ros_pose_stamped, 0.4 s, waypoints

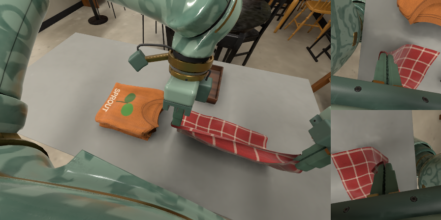R 339 -230 158, -23 -1 -97, -97 -7 24, 2. L 318 56 191, -24 -2 -97, 97 7 -24, 1. Base. Camera 174 27 458, 49 21 -84, 39 -92 0
right_pose: {position: {x: 0.3387, y: -0.2303, z: 0.1581}, orientation: {x: 0.725, y: -0.678, z: -0.082, w: 0.085}}
right_gripper: {position: 0.0019}
left_pose: {position: {x: 0.3175, y: 0.0563, z: 0.1910}, orientation: {x: -0.675, y: -0.728, z: 0.090, w: 0.081}}
left_gripper: {position: 0.0014}
base: {forward: 0.0000, left: 0.0000, turn_left: 0.000}

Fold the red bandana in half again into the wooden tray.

right_pose: {position: {x: 0.3361, y: -0.2319, z: 0.1493}, orientation: {x: 0.720, y: -0.683, z: -0.086, w: 0.091}}
right_gripper: {position: 0.0000}
left_pose: {position: {x: 0.3173, y: 0.0553, z: 0.1828}, orientation: {x: -0.679, y: -0.723, z: 0.096, w: 0.084}}
left_gripper: {position: 0.0000}
base: {forward: 0.0000, left: 0.0001, turn_left: 0.000}
